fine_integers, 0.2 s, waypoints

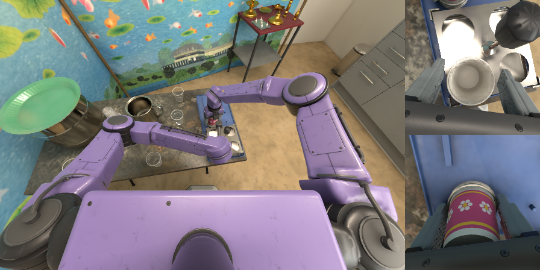R 541 -59 28, 0 1 -100, 31 -95 0, 68. L 368 -80 95, 47 -13 -87, -23 -97 2, 77. Base. Head 0 63. Camera 113 0 698, 45 0 -89, 0 -100 0
54124,-5863,2800,-30982,-4890,-63,6753,36838,-8011,9475,29502,-3363,7663,7670,0,0,0,-34,11059

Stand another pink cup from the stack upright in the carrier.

54132,-5867,5116,-30977,-4879,-42,6676,36407,-7923,12058,29520,-3366,7653,7670,-2,0,5,-35,11053
